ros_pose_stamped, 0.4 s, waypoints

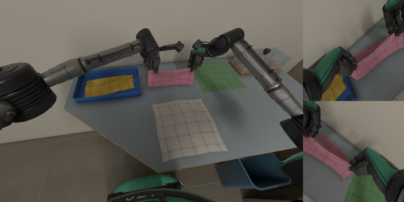R 593 -292 87, -1 7 -100, 100 10 0, 0, tips 16 41 125, 25 51 126, 3 50 126, -13 47 122, -28 49 109. L 596 -110 87, -1 -8 -100, -98 19 -1, 0, tips 16 -45 122, 20 -58 125, 4 -54 124, -12 -52 122, -28 -54 109. Base. Head -9 46. Camera 131 -12 471, 60 -10 -80, -15 -99 2
right_pose: {position: {x: 0.5934, y: -0.2918, z: 0.0870}, orientation: {x: -0.672, y: -0.740, z: -0.025, w: 0.026}}
right_gripper: {position: 0.0000}
right_thumb: {thumb_x: 0.0161, thumb_y: 0.0410, thumb_z: 0.1249}
right_index: {index_x: 0.0248, index_y: 0.0513, index_z: 0.1260}
right_middle: {middle_x: 0.0030, middle_y: 0.0497, middle_z: 0.1257}
right_ring: {ring_x: -0.0127, ring_y: 0.0474, ring_z: 0.1219}
right_little: {little_x: -0.0278, little_y: 0.0487, little_z: 0.1088}
left_pose: {position: {x: 0.5958, y: -0.1101, z: 0.0868}, orientation: {x: 0.635, y: -0.771, z: 0.030, w: 0.031}}
left_gripper: {position: 0.0000}
left_thumb: {thumb_x: 0.0161, thumb_y: -0.0450, thumb_z: 0.1217}
left_index: {index_x: 0.0205, index_y: -0.0582, index_z: 0.1254}
left_middle: {middle_x: 0.0036, middle_y: -0.0542, middle_z: 0.1238}
left_ring: {ring_x: -0.0125, ring_y: -0.0517, ring_z: 0.1216}
left_little: {little_x: -0.0277, little_y: -0.0536, little_z: 0.1094}
base: {forward: 0.0000, left: 0.0000, turn_left: 0.000}
head: {pan: -0.150, tilt: 0.801}

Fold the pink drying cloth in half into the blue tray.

right_pose: {position: {x: 0.5922, y: -0.2916, z: 0.1352}, orientation: {x: -0.672, y: -0.739, z: -0.023, w: 0.030}}
right_gripper: {position: 0.0001}
right_thumb: {thumb_x: 0.0180, thumb_y: 0.0685, thumb_z: 0.1122}
right_index: {index_x: 0.0192, index_y: 0.0351, index_z: 0.1189}
right_middle: {middle_x: 0.0043, middle_y: 0.0426, middle_z: 0.1217}
right_little: {little_x: -0.0276, little_y: 0.0486, little_z: 0.1088}
left_pose: {position: {x: 0.5939, y: -0.1093, z: 0.1351}, orientation: {x: 0.636, y: -0.771, z: 0.025, w: 0.034}}
left_gripper: {position: 0.0005}
left_thumb: {thumb_x: 0.0182, thumb_y: -0.0621, thumb_z: 0.1136}
left_index: {index_x: 0.0199, index_y: -0.0443, index_z: 0.1202}
left_middle: {middle_x: 0.0040, middle_y: -0.0502, middle_z: 0.1219}
left_ring: {ring_x: -0.0125, ring_y: -0.0516, ring_z: 0.1216}
left_little: {little_x: -0.0276, little_y: -0.0536, little_z: 0.1094}
base: {forward: 0.0002, left: 0.0004, turn_left: 0.000}
head: {pan: -0.153, tilt: 0.801}
